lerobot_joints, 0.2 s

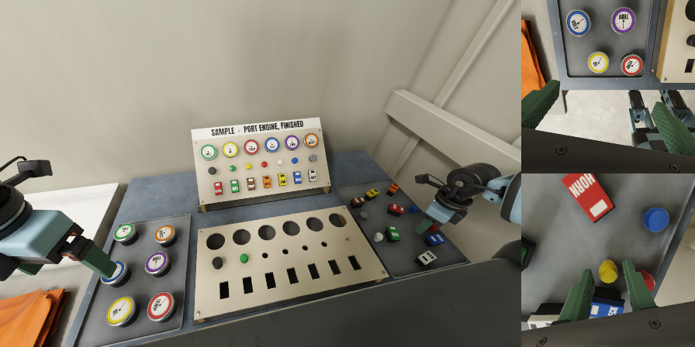R joints 76 89 -90 95 -93 66 -17, 333 -577 894, 0 0 -100, 42 -91 0, 35. L joints 97 62 -67 139 104 -104 64, 286 250 1120, -1 0 -100, -24 -97 1, 110. Torso joints 504. Base. Head -11 44. Camera 112 -16 1433, 71 -14 -69, -20 -98 0
{"right_j1.pos": 76.0, "right_j2.pos": 88.5, "right_j3.pos": -89.6, "right_j4.pos": 95.5, "right_j5.pos": -93.5, "right_j6.pos": 65.6, "right_j7.pos": -17.1, "right_grip.pos": 32, "left_j1.pos": 96.8, "left_j2.pos": 62.2, "left_j3.pos": -66.7, "left_j4.pos": 138.6, "left_j5.pos": 104.1, "left_j6.pos": -104.2, "left_j7.pos": 64.1, "left_grip.pos": 100, "t1.pos": 504.0, "forward.pos": 0.0, "left.pos": 0.0, "turn_left.pos": 0.0, "pan.pos": -11.4, "tilt.pos": 43.7}

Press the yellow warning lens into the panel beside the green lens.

{"right_j1.pos": 76.0, "right_j2.pos": 88.5, "right_j3.pos": -89.6, "right_j4.pos": 95.6, "right_j5.pos": -93.5, "right_j6.pos": 65.6, "right_j7.pos": -17.0, "right_grip.pos": 8, "left_j1.pos": 96.8, "left_j2.pos": 62.2, "left_j3.pos": -66.7, "left_j4.pos": 138.6, "left_j5.pos": 104.1, "left_j6.pos": -104.2, "left_j7.pos": 64.1, "left_grip.pos": 100, "t1.pos": 504.0, "forward.pos": 0.1, "left.pos": 0.1, "turn_left.pos": 0.0, "pan.pos": -11.4, "tilt.pos": 43.6}
